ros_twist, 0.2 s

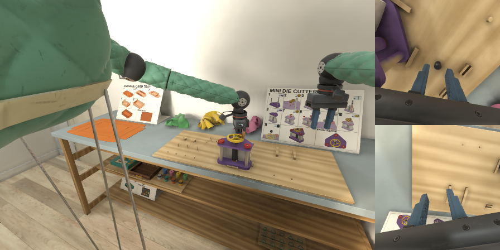R 686 -567 192, 0 0 -100, -31 95 0, 35. L 758 -263 49, 0 0 -100, 95 31 0, 31. Base. Camera -77 -389 458, 84 41 -36, 42 -91 -5

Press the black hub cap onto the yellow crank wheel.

right_twist: {linear: {x: 0.000, y: -0.002, z: -0.001}, angular: {x: 0.00, y: 0.00, z: 0.00}}
right_gripper: {position: 0.035}
left_twist: {linear: {x: -0.001, y: 0.000, z: -0.068}, angular: {x: 0.00, y: 0.00, z: 0.00}}
left_gripper: {position: 0.031}
cmd_vel: {linear: {x: 0.000, y: 0.000}, angular: {z: 0.00}}
